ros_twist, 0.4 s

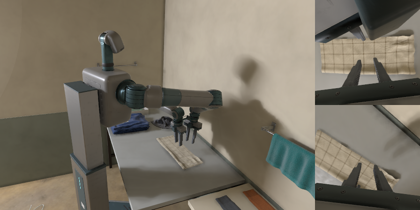R 610 -184 88, -5 5 -100, 12 -99 -5, 41. L 522 -146 87, 16 5 -99, -17 -98 -8, 41. Base. Camera -498 -1034 900, 62 69 -36, 75 -66 2

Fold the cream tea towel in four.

right_twist: {linear: {x: 0.011, y: 0.026, z: -0.005}, angular: {x: 0.01, y: 0.05, z: -0.20}}
right_gripper: {position: 0.041}
left_twist: {linear: {x: -0.031, y: -0.035, z: -0.007}, angular: {x: -0.02, y: -0.05, z: 0.33}}
left_gripper: {position: 0.041}
cmd_vel: {linear: {x: 0.000, y: 0.000}, angular: {z: 0.000}}
